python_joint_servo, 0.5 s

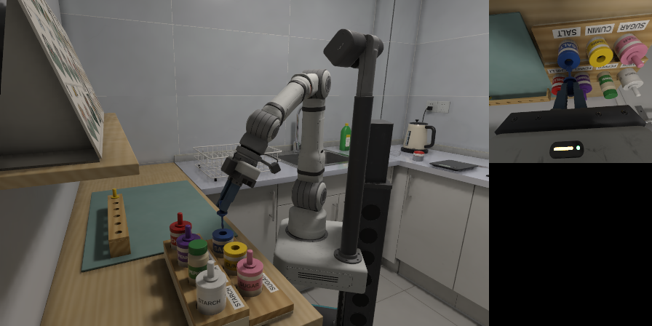R joints -69 -4 117 -22 42 44, 279 408 158, 39 31 -87, -62 79 1, 11. Torso joints 340. Base. Camera 84 1053 435, 20 -95 -24, -98 -21 0
arm.servo_j([-1.200, -0.075, 2.051, -0.382, 0.739, 0.766])
arm.gripper.move(0.011)
torso.move(0.340)
base.move(0.000, 0.000, 0.000)

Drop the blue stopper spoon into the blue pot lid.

arm.servo_j([-1.199, -0.068, 2.074, -0.392, 0.710, 0.780])
arm.gripper.move(0.000)
